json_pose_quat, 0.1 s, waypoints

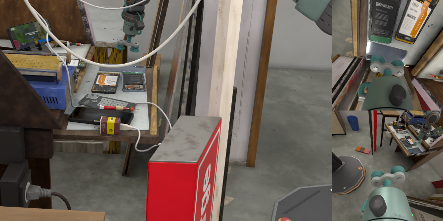R 558 -33 242, -21 79 -57, 78 49 39, 40. L 697 426 81, 17 5 -98, 66 74 15, 40. Camera -624 1552 671, 64 -64 -42, -69 -72 5
{"right": {"position": [0.558, -0.033, 0.242], "rotation": [0.288, -0.354, -0.813, -0.363], "gripper": 0.040}, "left": {"position": [0.697, 0.426, 0.081], "rotation": [0.070, 0.359, 0.929, 0.054], "gripper": 0.040}}

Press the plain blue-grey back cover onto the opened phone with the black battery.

{"right": {"position": [0.557, -0.033, 0.243], "rotation": [0.288, -0.353, -0.813, -0.363]}, "left": {"position": [0.715, 0.423, 0.063], "rotation": [0.068, 0.373, 0.924, 0.051]}}
